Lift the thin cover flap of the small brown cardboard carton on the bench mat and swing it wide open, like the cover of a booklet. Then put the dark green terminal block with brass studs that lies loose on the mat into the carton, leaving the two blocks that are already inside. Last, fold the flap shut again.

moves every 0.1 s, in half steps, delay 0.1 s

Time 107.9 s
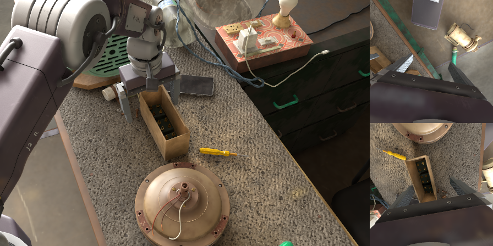C553 R489679389505600502410506456110e467575337 L390629381500600500405500532110e367531329

R482522489
R488520492
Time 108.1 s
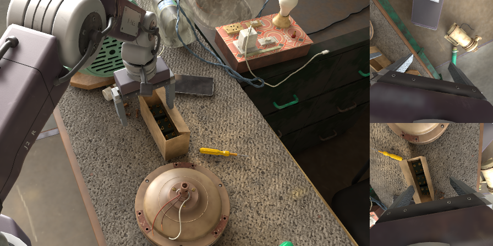C553 R486682387505600502410505456110e466574338 L390629381500600500405500532110e367531329

R493516495
R497508497
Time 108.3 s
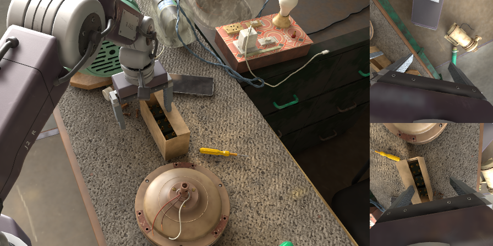C553 R485684387505600502410505456110e465575338 L390629381500600500405500532110e367531329

hold
hold
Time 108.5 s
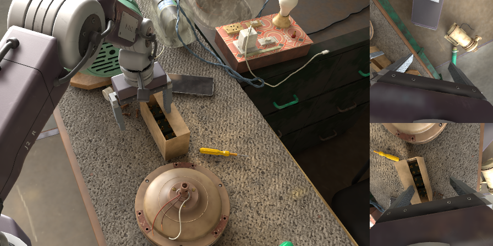C553 R485685387505600502411506456110e465576338 L390629381500600500405500532110e367531329

R500476497
R499452499
R493432495
